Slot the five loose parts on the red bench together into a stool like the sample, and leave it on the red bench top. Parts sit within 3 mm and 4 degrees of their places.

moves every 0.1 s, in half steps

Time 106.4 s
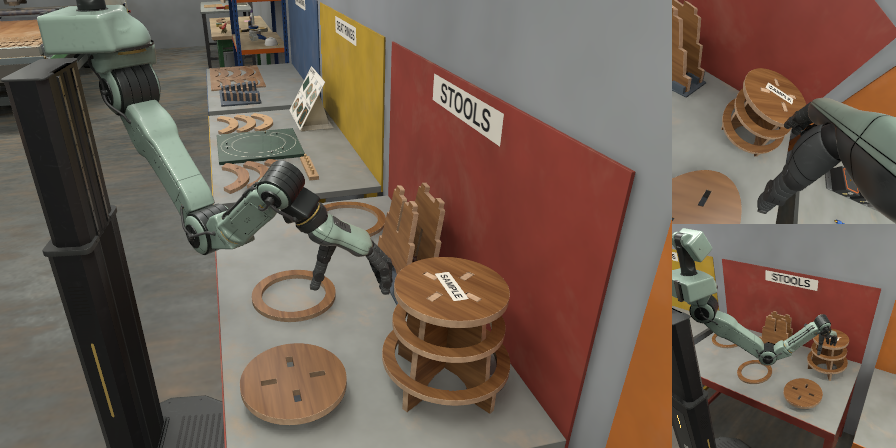C528 R503655492500600500600500507115t519487648i527625649m505626650r484626645e425647536

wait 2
Ri501500500m501500500r500488501
Ri502500500m502500500r500451492
Ri503500500m502500500r502430465
Rm502500500r503441438
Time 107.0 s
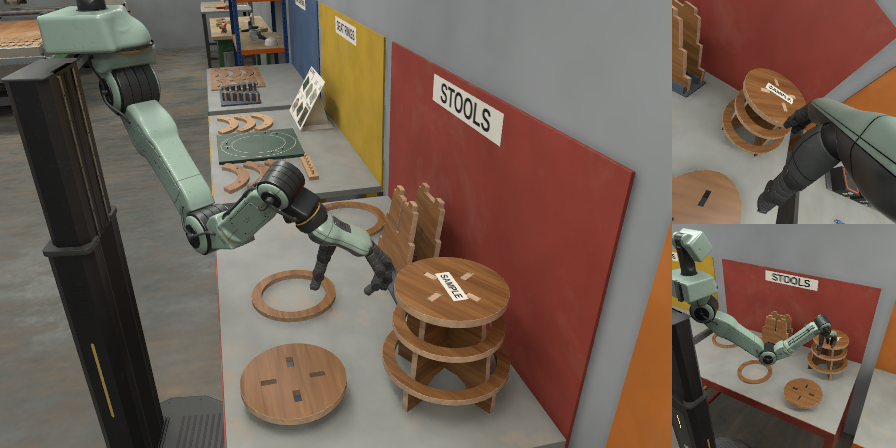C528 R503655492500600500600500507115t519487648i529625649m507626650r483591643e425647536

Rr504473445
hold
Rr500500491
Ri500499500
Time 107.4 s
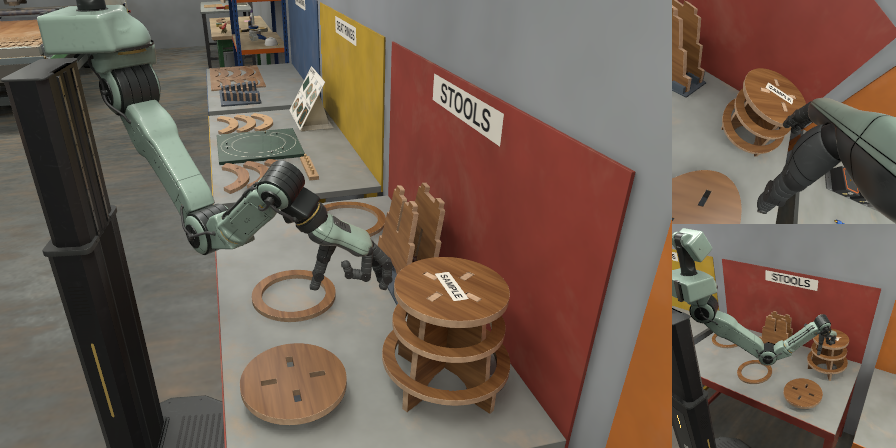C528 R503655492500600500600500507115t519487647i530625649m508626650r487548580e425647536

R503500510t500504501i500494501m500496500
R508500522t500507501i500491501m500493500
R513500543500498500500t500510501i500489500m500490500
R521498567t500510500i500490500m500490500
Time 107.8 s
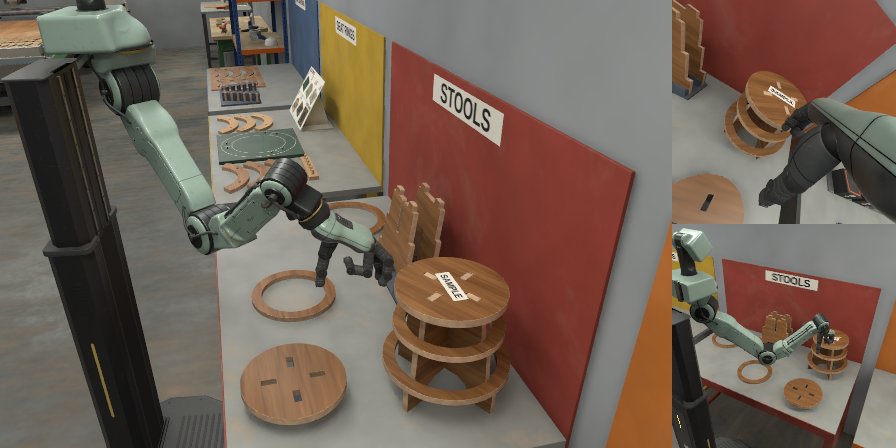C528 R505655497500600500600500508104t520494649i530615650m508619650r487548580e426648539

R526500584498498500500t500510500i500490500m500489500
R531498596498498500500t500510500i500490500m500489500
R531500602500496500500t500511500i500489500m500489500
R531500600t500511500i501489500m500489500
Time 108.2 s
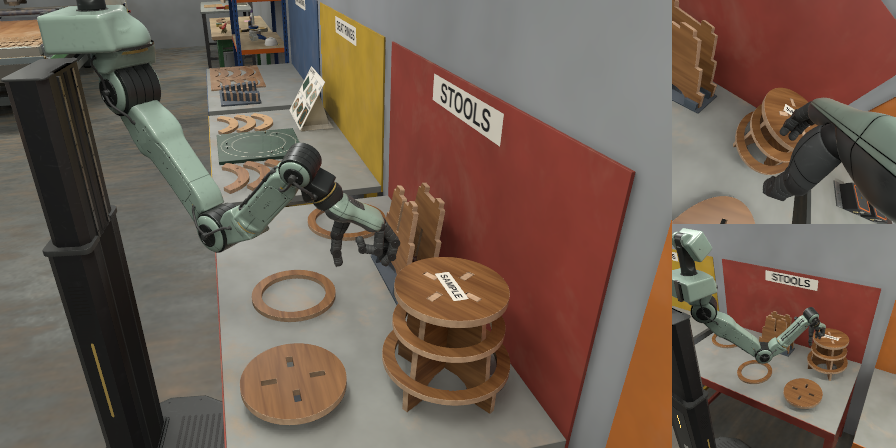C528 R511655514500600499600500509081t520505649i530603650m508606650r487548580e429653550

R531500600500496500500t500511500i501489500m500489500
R531498600t500510500i500489500m500489500
R531498600500496500500t500510500i500489500m500489500
R531498600t500509500i500494500m500489500
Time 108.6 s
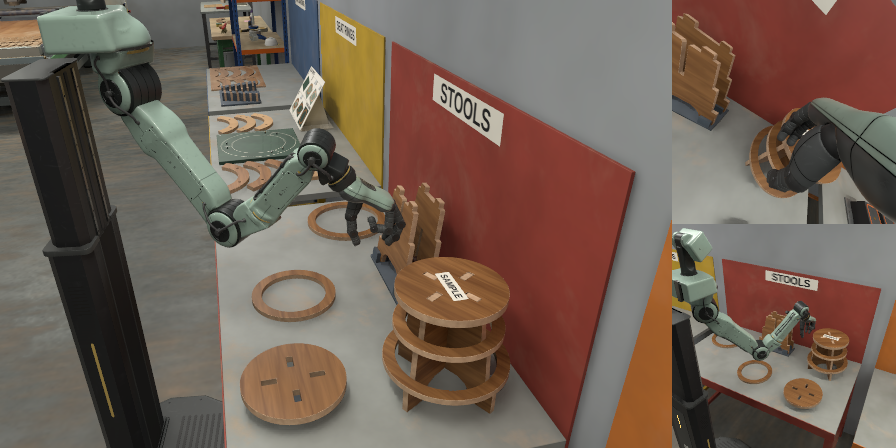C528 R519655539500600498599500512050t520520649i531587650m508591650r487548580e433655561

R531500600t500509500i500495500m500495500
R531500600500496498500t500503500m500496500
R531498600t500503500
R531498600500496500500i500498500
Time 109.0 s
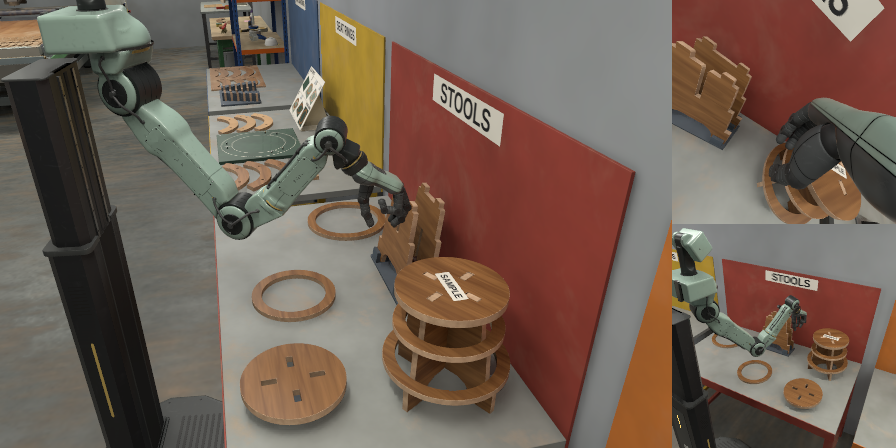C528 R527655562501600498599500514037t520527649i531583650m508584650r487548580e437656572

R531500600t500507499i500496499m500496499r500500498
R531498600500498498500t500501500i500500499m500499500r499500500
R531498600500496498500t500501500i500502500r500500501
R531498600t500498500m500502500r500500501
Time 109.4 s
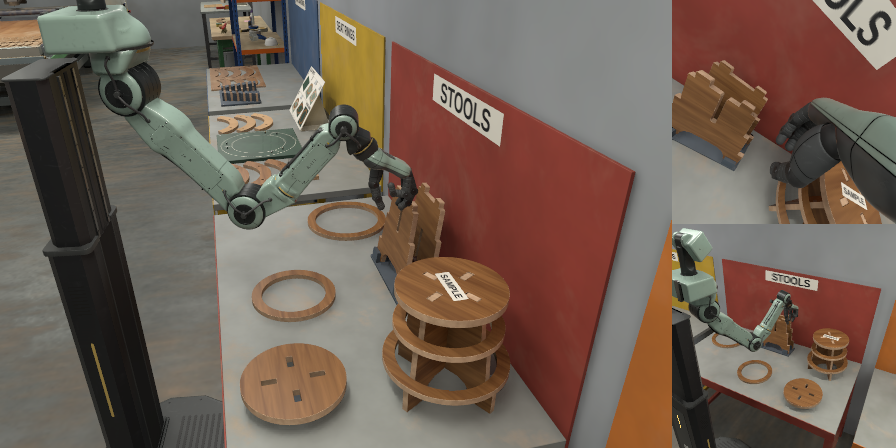C528 R533655582501600497599500516031t520531648i531581649m508581650r486548579e441655583

R531500600500498500500
R531504600500496498500
R531506600500496498500
R529512598
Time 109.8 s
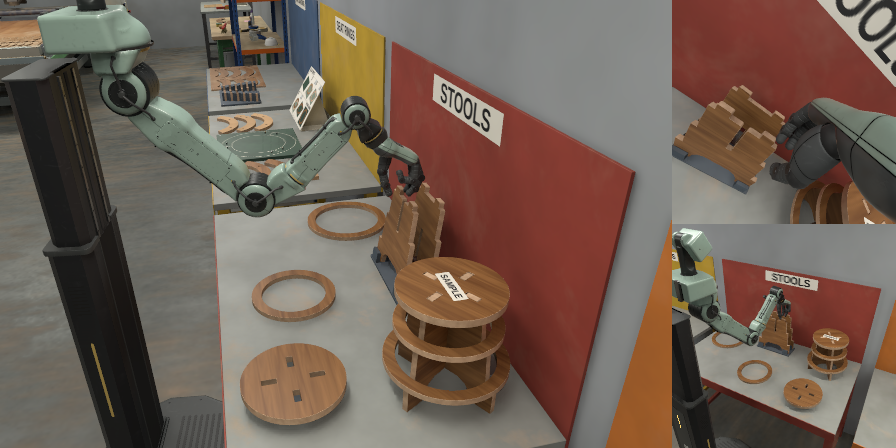C528 R542655607501600497598500519035t520529648i531583650m508583649r487548580e445651595

R527516592500498500500
R524520582
R519520567500498498500
R516518553
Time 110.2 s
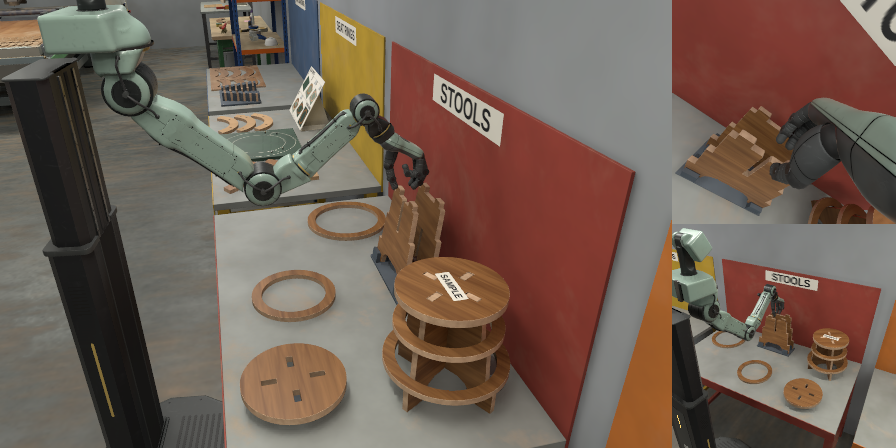C528 R547659625500600496598501520035t520529648i531583650m508583649r487548580e447648604

R511516539500498500500
R508512526
R503506514
R502502506
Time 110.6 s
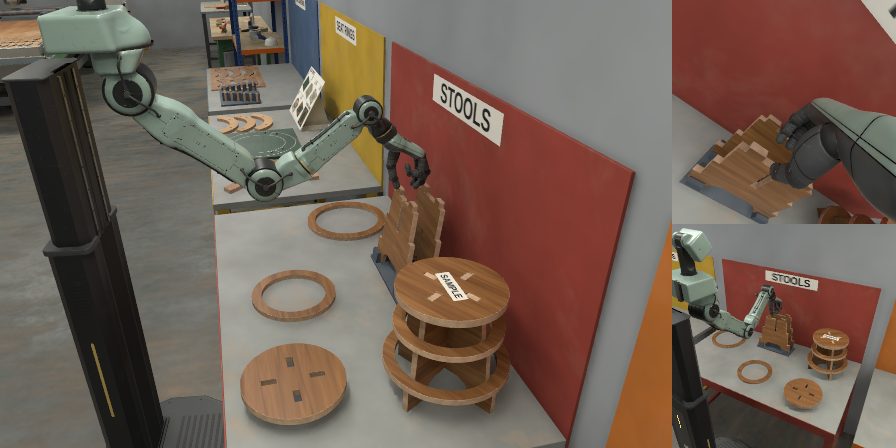C528 R549662632500600496598501521035t520529648i531583650m508583649r487548580e448647607

hold
hold
R498502498
R496510498502500500500
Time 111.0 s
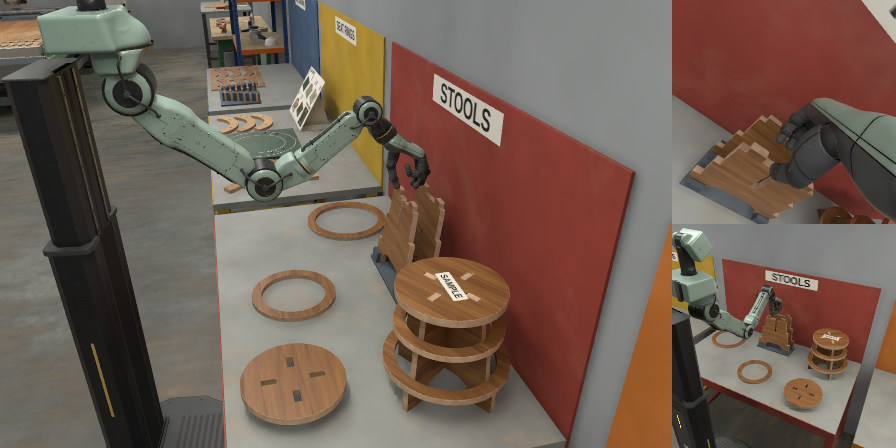C528 R549663632500600496598501521035t520529648i531583650m508583649r487548580e447647607

R496518496
R496524496
R494528498500500498500
R494528498
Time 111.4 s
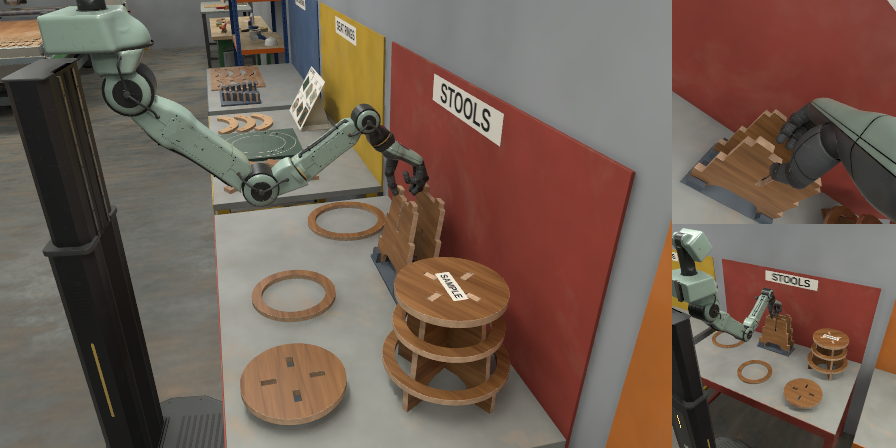C528 R548668631501600497598500521035t520529648i531583650m508583649r487548580e445650606

R494528498
R496528498
R496528498t500501500i500498500m500499500
R496524498t500505500i500495500m500496500
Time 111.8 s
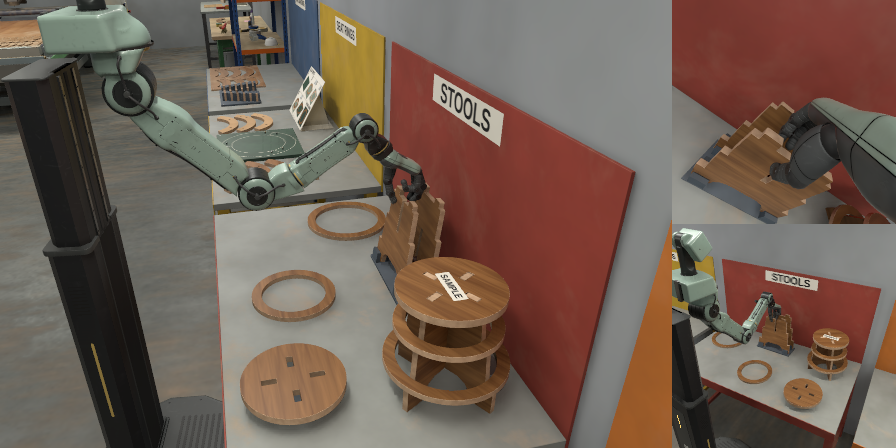C528 R547674631501600497598500521034t520529648i531582650m508583649r487548580e442653606

R498518500
R498510500i500495500m500496500
Rt500503500i500495500m500496500
Rt500503500i500495500m500496500
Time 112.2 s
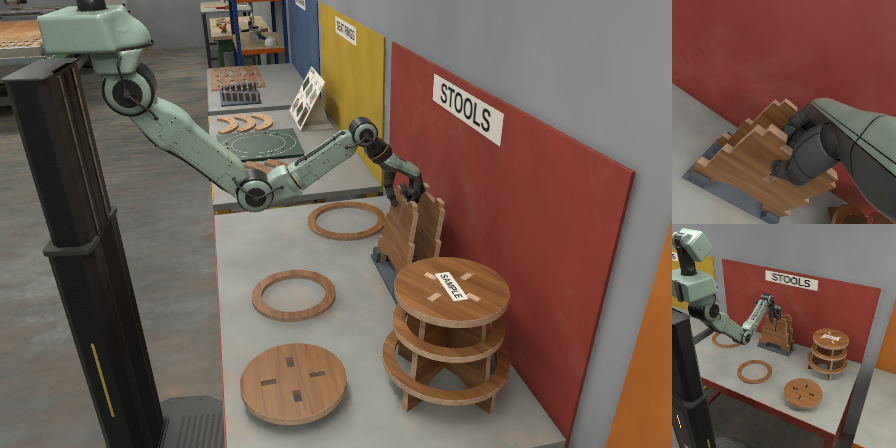C528 R547676631501600497598500521022t520535648i531575650m508577650r487548580e441654606

Rt500503500i500495500m500496500
Rt500503500i500495500m500496500
Rt500504500i500494500m500496500
Ri500499500m500496500
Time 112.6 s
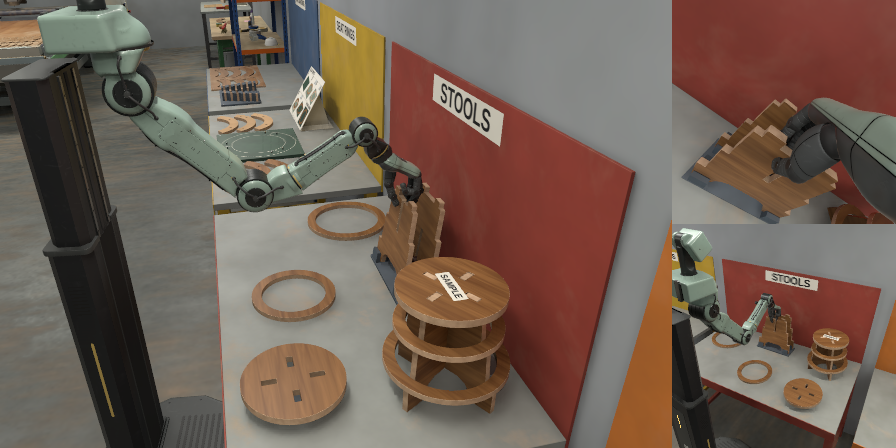C528 R547676631501600497598500521014t520538649i531570651m508572650r487548580e441654606

Rt500501500m500496500
R500500500t500499500m500496500
Rt500506499i499494499m500498499
Rt501517495i498490497m500494497r500500497
Rt502527491i498486495m499490495r500500496
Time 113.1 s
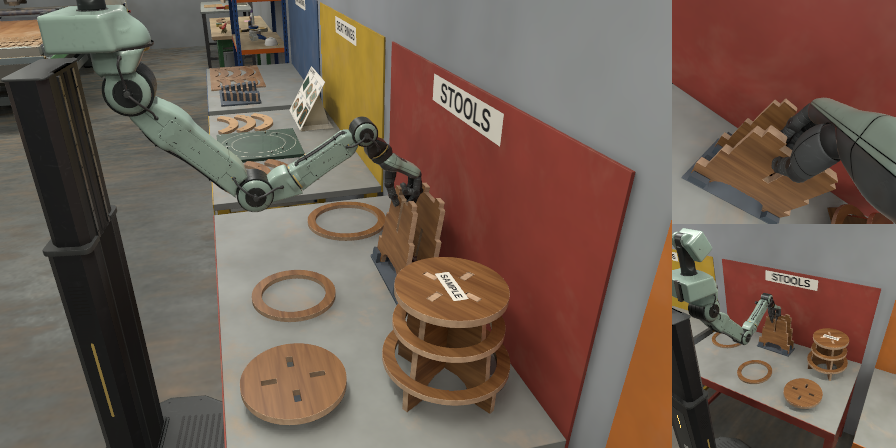C528 R547676631501600497598500521011t520540649i531569650m508570650r487548579e441654606

Rt503527489i497485494m499489494
Rt503527490i497484494m499488494r500500497
R500498500r500500497
R502488500r500500497
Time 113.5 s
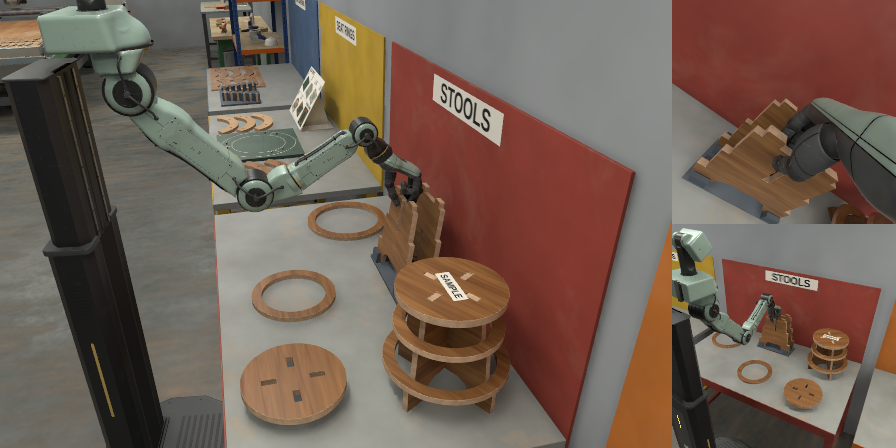C528 R547676631501600497598500521009t520541648i531569650m507570649r487548574e441654606

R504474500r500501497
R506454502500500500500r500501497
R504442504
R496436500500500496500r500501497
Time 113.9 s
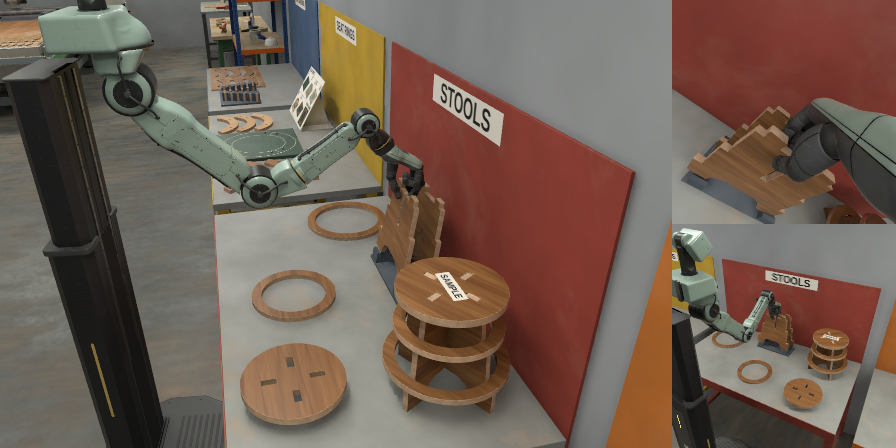C528 R548669631500600497598500521009t520541648i531569650m507569649r487549571e444651606

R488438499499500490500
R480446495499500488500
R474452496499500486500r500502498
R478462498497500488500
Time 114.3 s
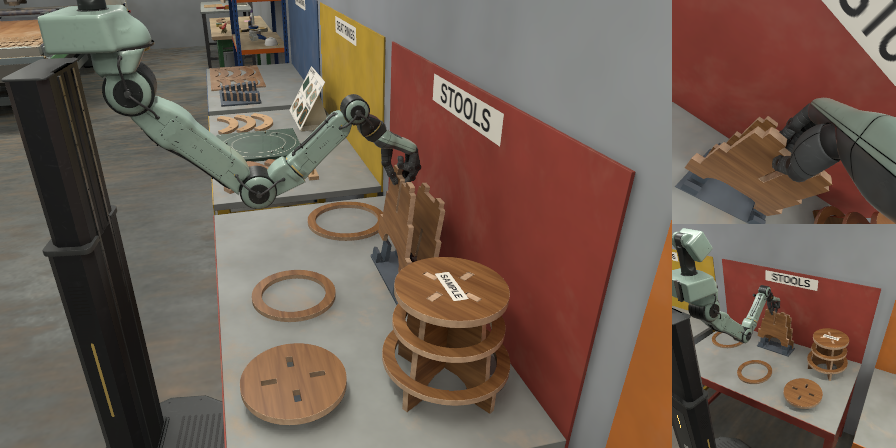C528 R544656631510599497597491520002t520545647i531568650m507566648r487551568e442653607

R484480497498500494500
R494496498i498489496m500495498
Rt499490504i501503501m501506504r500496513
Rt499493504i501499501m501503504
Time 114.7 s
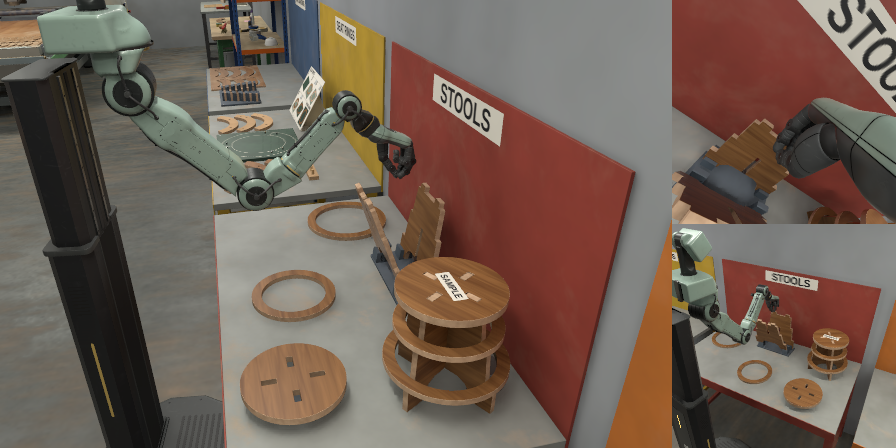C528 R543654630513599496597488520000t520552645i530563649m507562646r487550570e441654607

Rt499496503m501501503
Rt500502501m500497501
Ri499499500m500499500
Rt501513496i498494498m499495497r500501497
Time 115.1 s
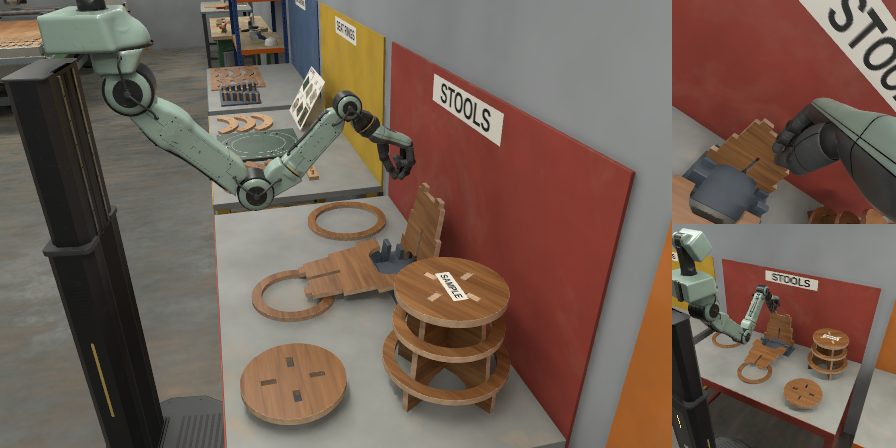C528 R542654630513599496597489520000t519549649i531562650m508563650r487548580e441654607

Rt503523491i497488496m499490495r500500496
Rt502518493i498493497m500494497
Rt501501500i501510503m499488488
Rt500476505i497537505m498484470r500500501
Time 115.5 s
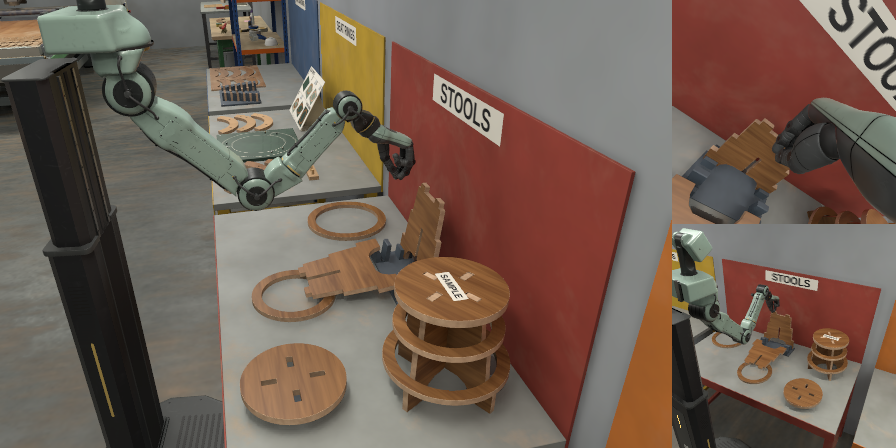C528 R543654630513599496597489520000t520552648i530563650m508561647r487548576e441654607

Rt497450503i495547503m498488454r500500503
Rt496445499i493544497m500500455
Rt502468498i494524496m502504476r500500502
Rt502478496i494518495
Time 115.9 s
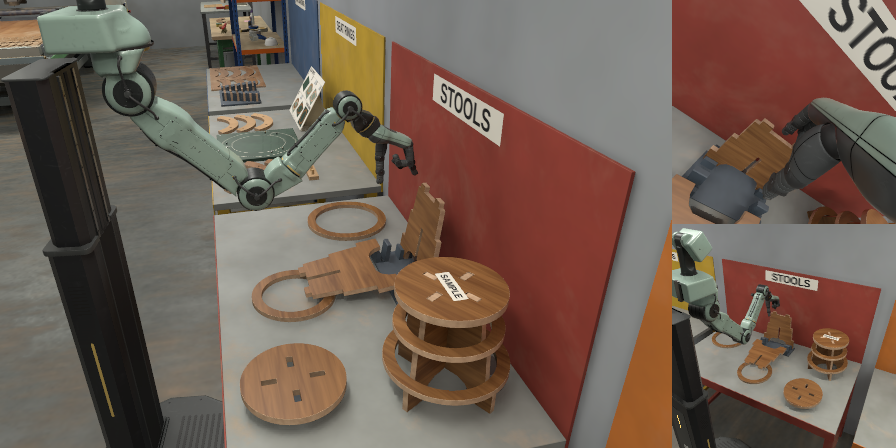C528 R543654630513599496597489520059t517502651i525610653m506550596r487548579e441654607

Rm501501495
hold
Rt500501500i499499500m500502497
R494504496500504500500t500506501i499494501
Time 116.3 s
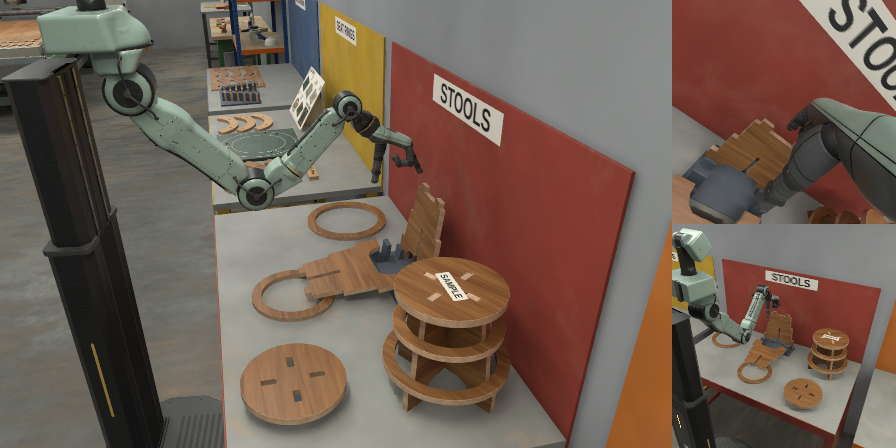C528 R542654630513599496597489520081t519488648i520624649m508552589r487548579e441654607

R487512493502508500500t500509501i499491501
R475524490504514498500t500510500i500491500
R465536482506522498500t500511500i500490500
R454544479508528497500t500511500i500490500
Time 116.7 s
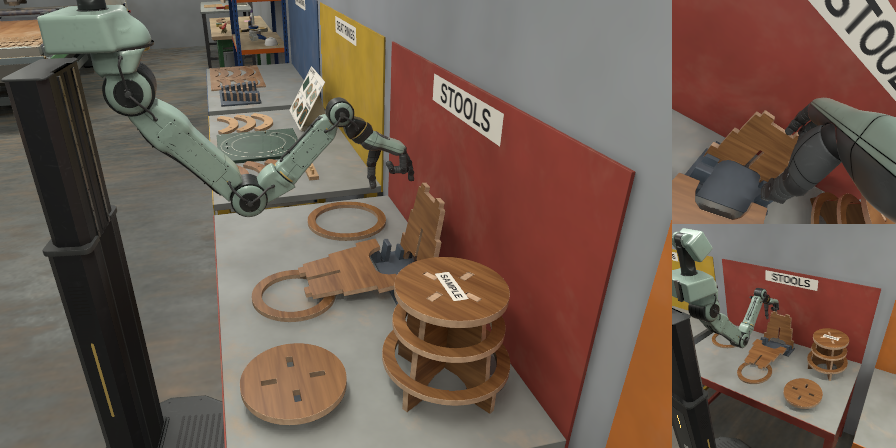C528 R537659628513599498599487509062t520501649i519611650m508553589r487548579e434659606

R448550476508532499500t500511500i500490500
R446554474508534499500t500511500i500490500
R446554474508534497500t500511500i500489500
R446554476508534497500t500510500i500489500
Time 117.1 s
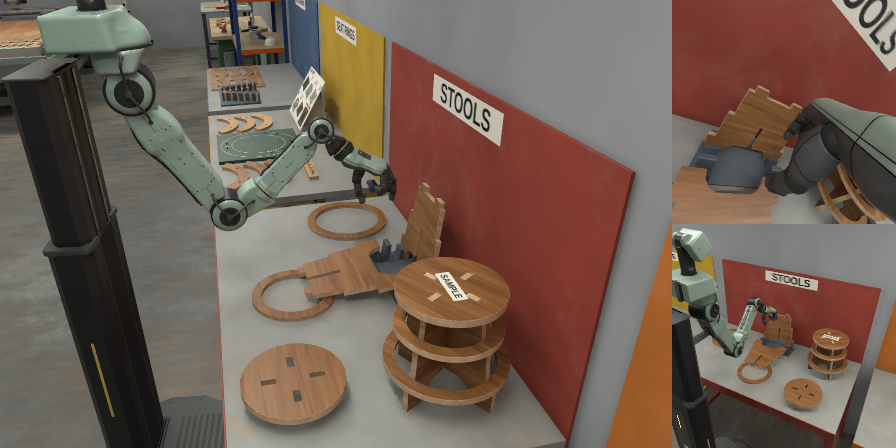C528 R526671623515599501597485483042t520514649i519598650m508553589r487548579e419669604

R444556476508534499500t500509500i500495500
R444554474508534499500t500502500i500495500
R446554474508534499500t500502500i500496500
R448554476508534499500t500502500
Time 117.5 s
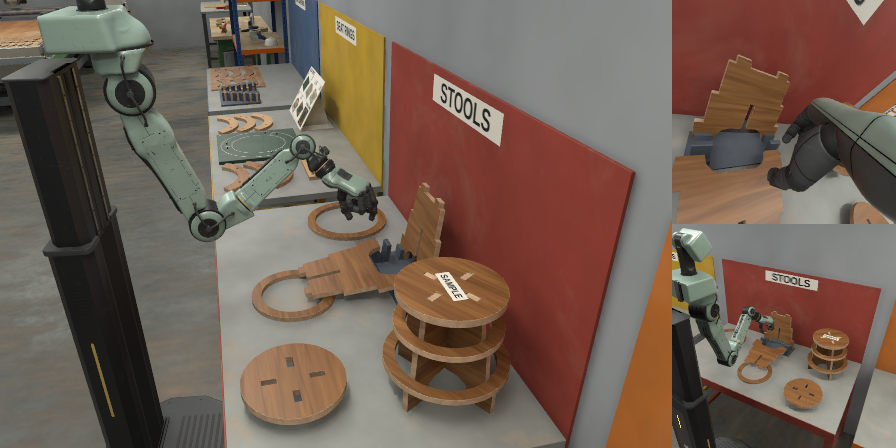C528 R513683617517598504589486457031t520521649i520590650m508553589r487548579e404675601

R446556476506534500500t500499500i500499500
R446554476506534500500t500502500i500499500
R444554474508534499500t501508499i501492499m500500499r500500499
R444554474508534499500t500501500i499500500
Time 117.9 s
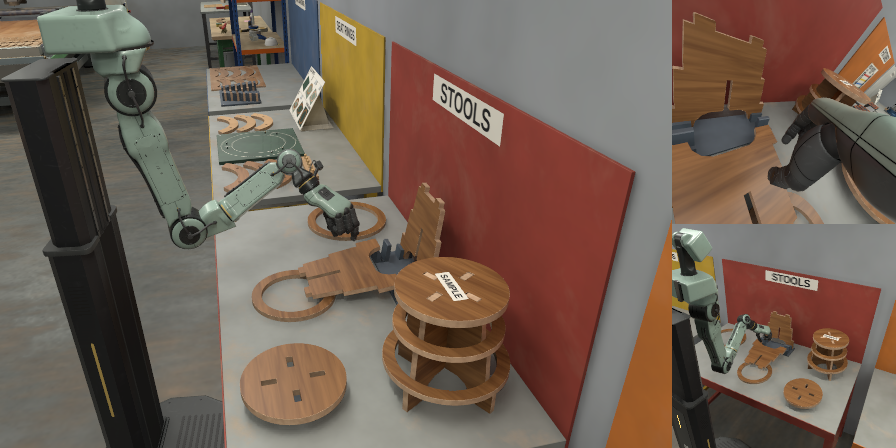C528 R501695612520598505574488434027t520524649i520587650m508553589r487548579e391679598

R446554474508534499500t500499500i500501500m500500501r500500501
R446556476508534499500t499497500m500500501r500500501
R446556476508534499500i500501500
R446554476508534497500
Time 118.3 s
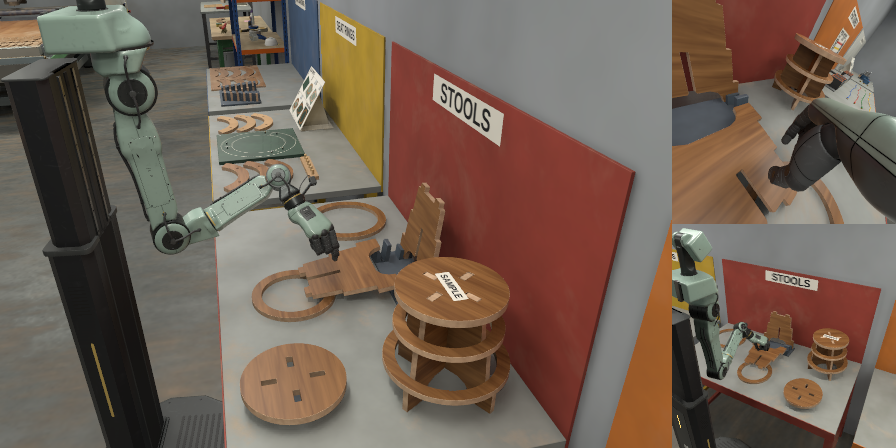C528 R489707606523597506554492416028t520524649i520588650m508553589r487548580e380680594

R446552476508532497500
R450548478508530499500
R457544481508528499500
R463538483506524500500
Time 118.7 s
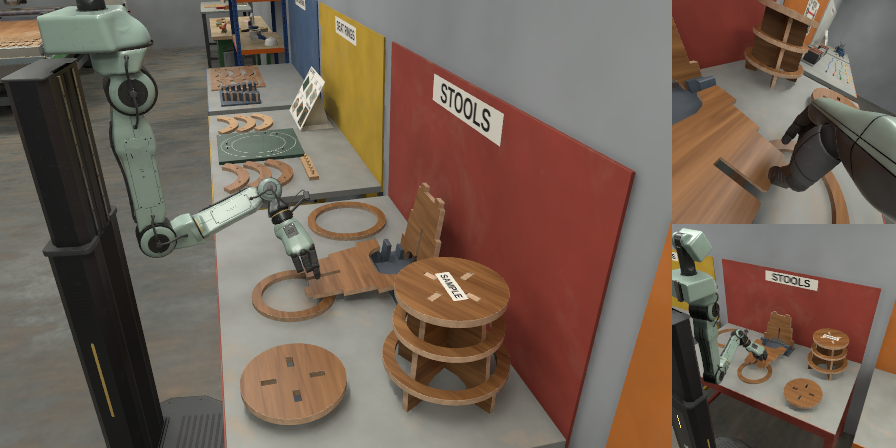C528 R479717602526596506535497406028t519524648i520588650m508553589r487548580e372680590

R471530486504518502500
R477522490502512502500
R485514493502510500500
R492508497
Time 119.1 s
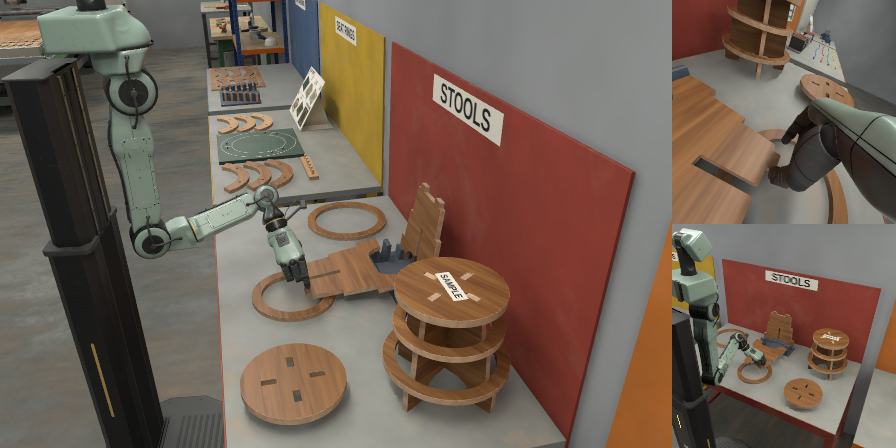C528 R473723599527596506522499403028t519524648i520588650m508553589r487548580e369680589

hold
hold
R502510500
R504522502
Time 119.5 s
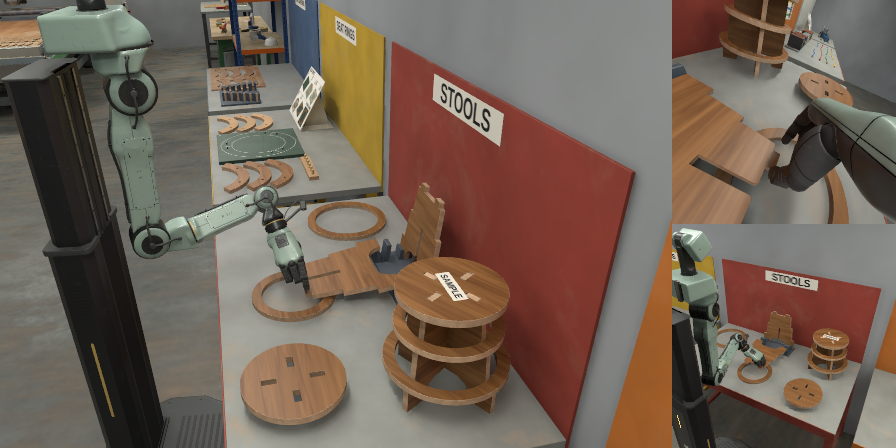C528 R472725599527596506521500402028t519524648i520588650m508553589r487548580e368680589

R504528502
R506532502
R504528502
R502520502t500502500i499499500
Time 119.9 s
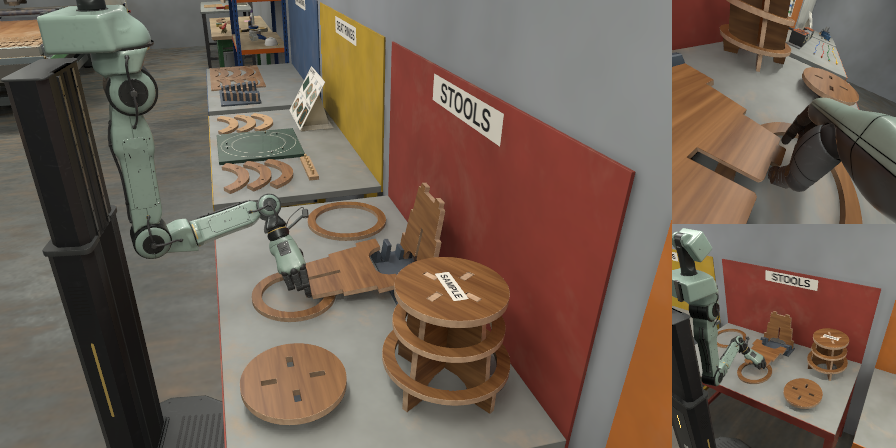C528 R473731599527596505521500402028t519524648i520588650m508553589r487548580e369680589

R502514500t500505500i500496500
R502512500
Rt500504500i500495500
Rt500503500i500496500
